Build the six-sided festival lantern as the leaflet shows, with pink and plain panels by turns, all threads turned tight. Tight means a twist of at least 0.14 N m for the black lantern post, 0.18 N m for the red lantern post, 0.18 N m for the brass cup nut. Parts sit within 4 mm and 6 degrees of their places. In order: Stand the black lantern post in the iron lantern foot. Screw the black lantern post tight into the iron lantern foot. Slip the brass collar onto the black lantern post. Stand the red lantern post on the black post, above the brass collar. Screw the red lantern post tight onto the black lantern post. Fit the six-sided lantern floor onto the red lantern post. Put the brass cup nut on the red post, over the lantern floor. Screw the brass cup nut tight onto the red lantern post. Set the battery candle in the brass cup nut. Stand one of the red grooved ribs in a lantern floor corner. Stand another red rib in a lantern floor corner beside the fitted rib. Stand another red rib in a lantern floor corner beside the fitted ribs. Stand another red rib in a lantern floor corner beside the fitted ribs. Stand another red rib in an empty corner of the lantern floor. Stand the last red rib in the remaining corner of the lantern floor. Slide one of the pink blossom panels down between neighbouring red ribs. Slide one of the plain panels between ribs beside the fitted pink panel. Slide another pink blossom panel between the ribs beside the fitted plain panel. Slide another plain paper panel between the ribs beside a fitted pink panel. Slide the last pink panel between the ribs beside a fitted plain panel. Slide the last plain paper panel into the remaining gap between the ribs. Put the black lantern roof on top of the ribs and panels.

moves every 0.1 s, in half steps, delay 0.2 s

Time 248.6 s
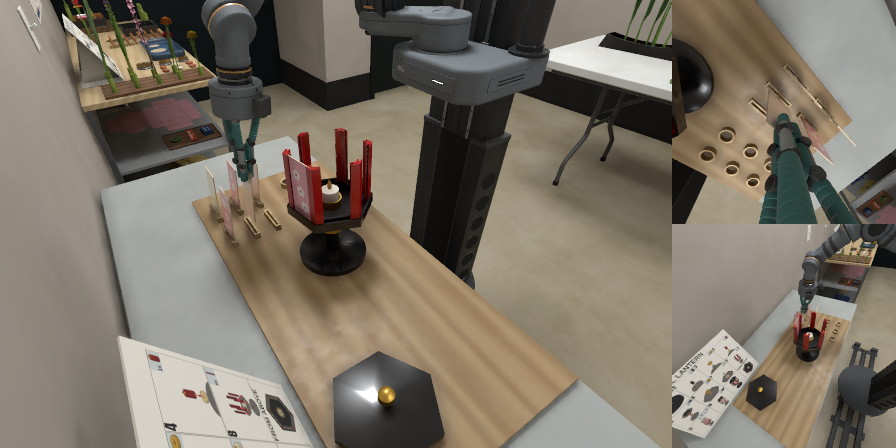C540 R443604428492599495413490452006e483502471

R542412469501556496500
R544414467501558496500
R544414469499560496500
R544414469499560496500
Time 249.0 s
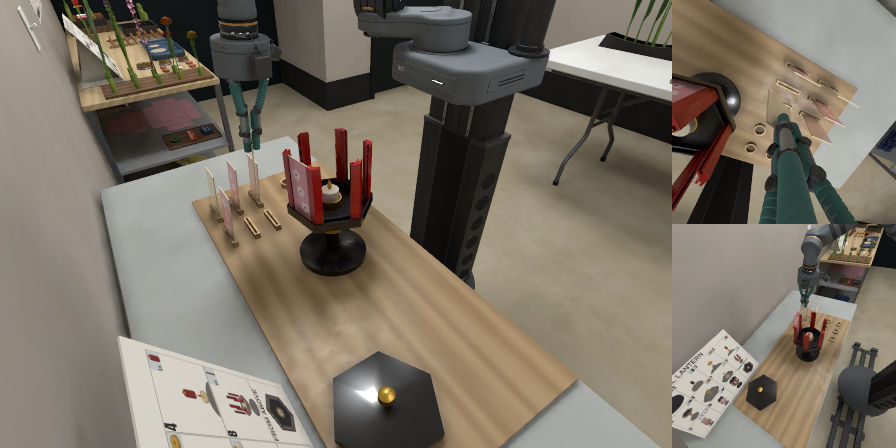C540 R452584422492600497401492488006e490492469

R542414469497560496500
R542416469497560496500
R544418467497560496500
R551426462497560496500e522492472
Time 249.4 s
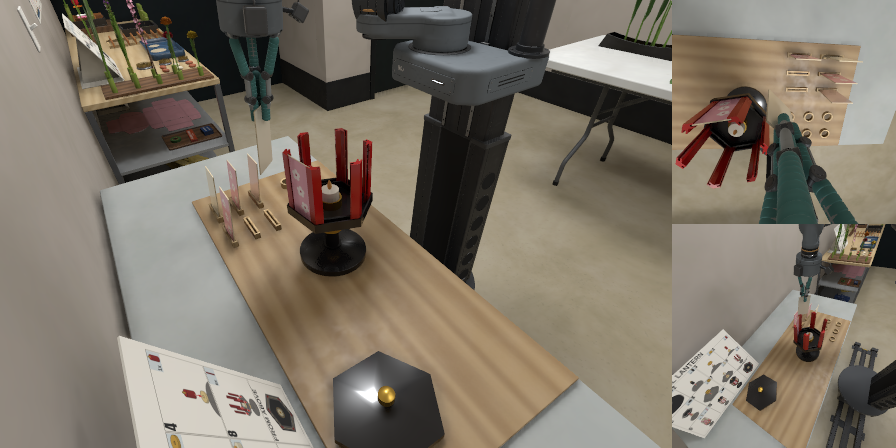C540 R461566416494600498405495532006e496486467

R558436457500562498500
R568454451498564498500
R575470446498564498500
R580486442498560498500
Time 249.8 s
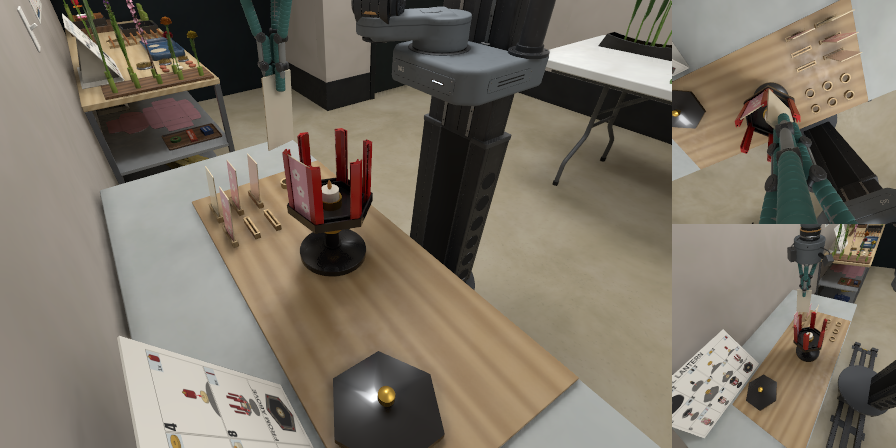C540 R473552407494600498429497571006e501484461

R578496442496556501500
R573502447496550501500
R561502459496542501500
R538506472498530500500
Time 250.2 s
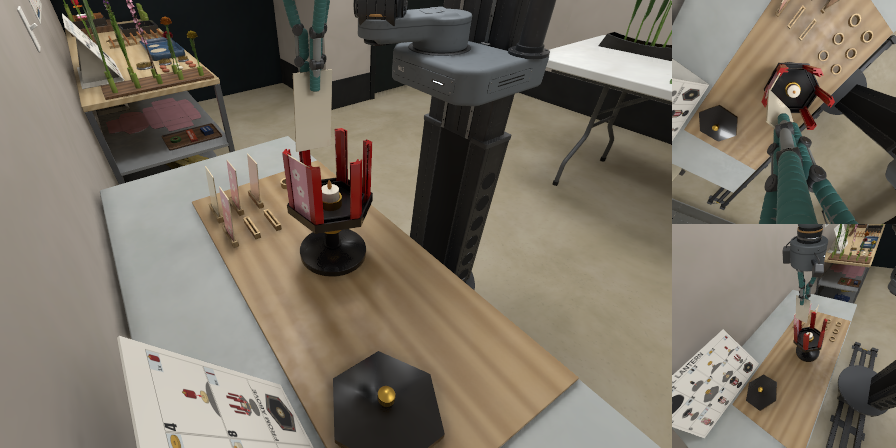C540 R489550395494600499464499593006e509485452

R520510485498516500500
R509510493
R502506500
hold
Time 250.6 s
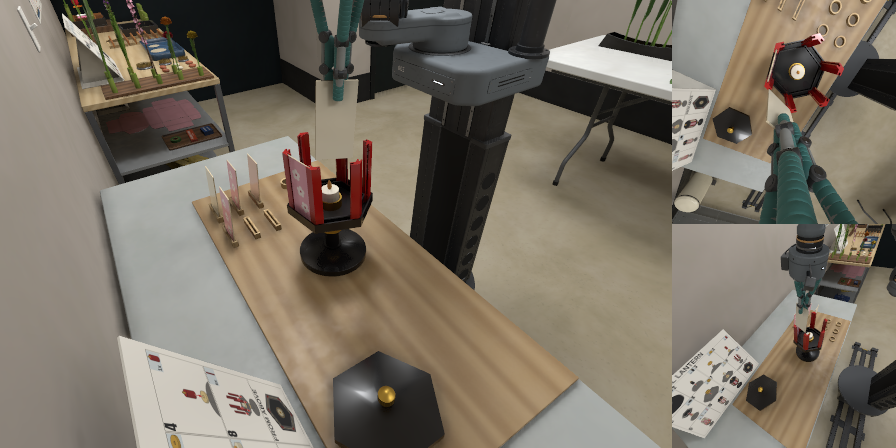C540 R495552390493600499478500598006e512486449

hold
hold
R500502498500502500500
R500504498
R500508498
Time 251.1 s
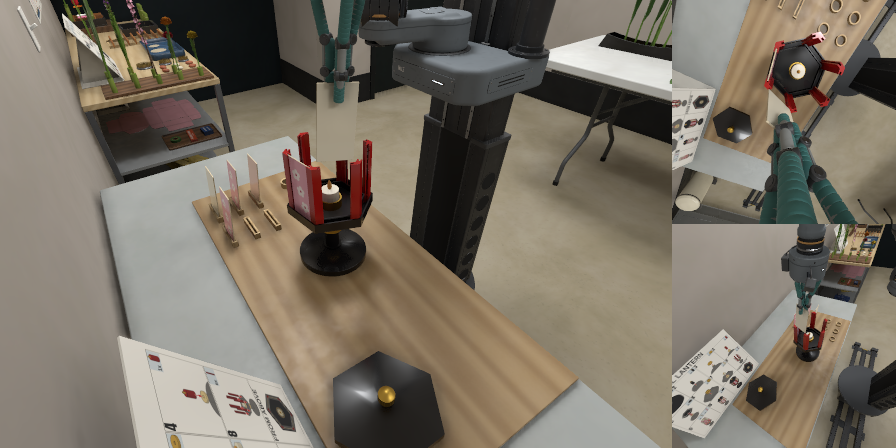C540 R495552391493600498478500598006e512486449

R500508500
R500506502
R500506502
R500504500502500500500
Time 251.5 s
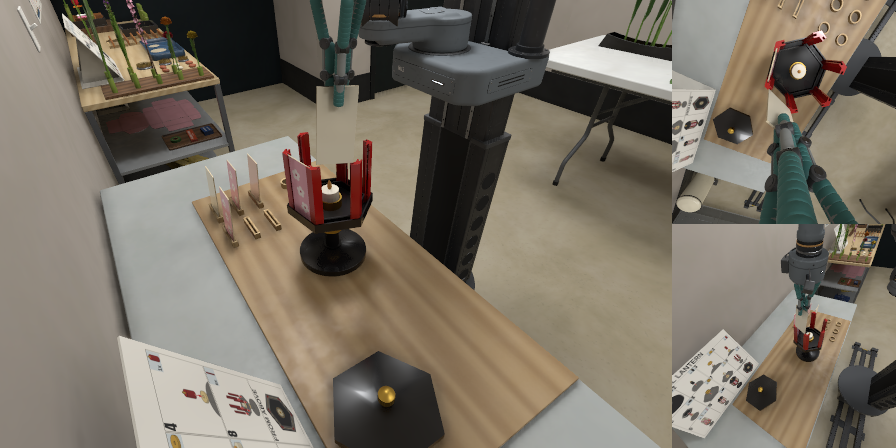C540 R495554390493600498479500598006e512486449

R502502498
R501504496
hold
R500506500
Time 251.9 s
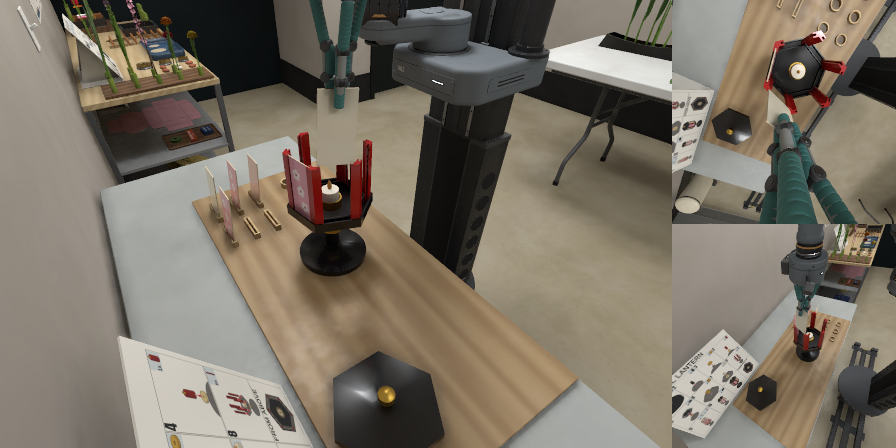C540 R495554390493600499479499598006e512487448

R500506500
hold
hold
hold
